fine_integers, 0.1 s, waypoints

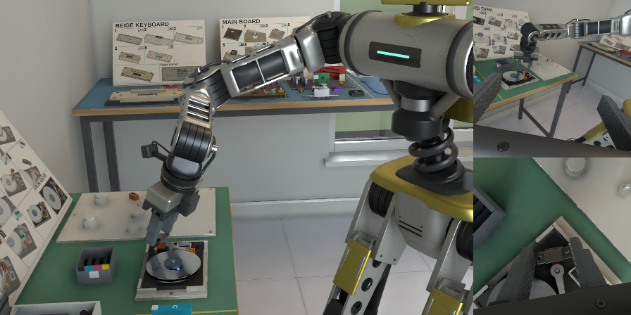R 505 -181 848, 21 -35 -91, -86 -51 0, 40. L 255 302 1074, 26 -96 -10, -96 -26 -3, 110. Base. Camera 845 663 1327, -49 -80 -35, -85 53 -3
50542,-18089,84828,25075,-14300,5347,4035,25516,30205,107356,14704,-11618,13722,11000,0,0,0

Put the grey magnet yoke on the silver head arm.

50528,-18184,84229,25184,-14187,5308,3235,25531,30213,107347,14702,-11616,13723,11000,-13,4,0
